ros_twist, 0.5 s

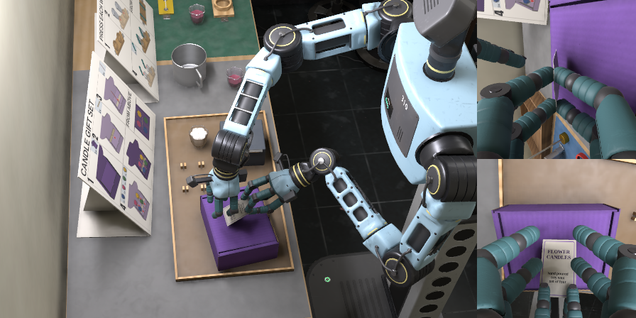R 527 34 158, 9 1 -100, 13 -99 1, 30, tips 19 -23 131, 19 23 131, -19 23 131, -19 -23 131. L 452 23 135, 83 8 -55, -55 -6 -84, 0, tips 19 3 130, 19 -8 131, -19 -6 131, -19 6 130. Base. Camera 658 1068 1663, -10 -61 -79, -99 13 2

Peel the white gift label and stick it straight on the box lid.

right_twist: {linear: {x: -0.002, y: 0.001, z: 0.000}, angular: {x: 0.00, y: 0.00, z: 0.00}}
right_gripper: {position: 0.030}
right_thumb: {thumb_x: 0.000, thumb_y: 0.000, thumb_z: 0.000}
right_index: {index_x: 0.000, index_y: 0.000, index_z: 0.000}
right_middle: {middle_x: 0.000, middle_y: 0.000, middle_z: 0.000}
right_ring: {ring_x: 0.000, ring_y: 0.000, ring_z: 0.000}
left_twist: {linear: {x: 0.000, y: 0.002, z: 0.000}, angular: {x: 0.00, y: 0.00, z: 0.01}}
left_gripper: {position: 0.000}
left_thumb: {thumb_x: 0.000, thumb_y: 0.000, thumb_z: 0.000}
left_index: {index_x: 0.000, index_y: 0.000, index_z: 0.000}
left_middle: {middle_x: 0.000, middle_y: 0.000, middle_z: 0.000}
left_ring: {ring_x: 0.000, ring_y: 0.000, ring_z: 0.000}
cmd_vel: {linear: {x: 0.000, y: 0.000}, angular: {z: 0.000}}
